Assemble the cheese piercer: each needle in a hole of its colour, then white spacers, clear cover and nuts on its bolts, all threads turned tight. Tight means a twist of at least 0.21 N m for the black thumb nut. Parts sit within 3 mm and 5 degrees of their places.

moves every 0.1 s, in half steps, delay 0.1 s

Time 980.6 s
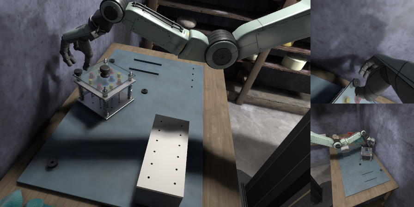C541 R444603417493600503407493536038t519527648i531585650m508585650r487548579e560570401

R577480529499488498500
R588492534499488498500
R592504536499486498500
R592512536499486498500
R591522534500488497500
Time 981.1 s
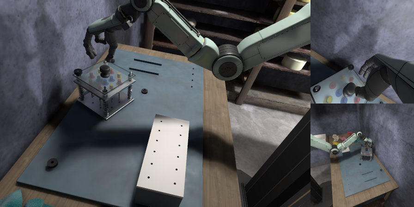C541 R464599425492600502403492525038t519527648i531585650m508585650r487548579e573585406

R591530534500488497500
R590536533499488498500
R587542532499488498500
R581550531499488498500
R574560529499490498500
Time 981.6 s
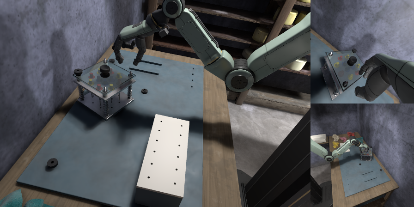C541 R489607435492600501401492513038t519527648i531585650m508585650r487548579e592598410

R564570525500490497500
R550576520500490497500
R532572513499492498500
R516556505
R507534502
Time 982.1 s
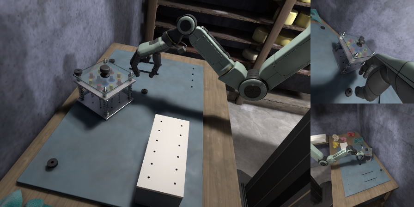C541 R505626441493600500400493504038t519527648i531585650m508585650r487548579e609606409

R503514500
R500502500
hold
hold
R500516500t500498500i500502500m500502500
R501534502
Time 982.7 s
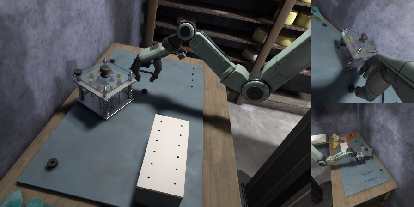C541 R506630441493600500400493503038t519527648i531585650m508585650r487548579e611607408

R503544500
R503544500
R503542500
R501536502
R500526500
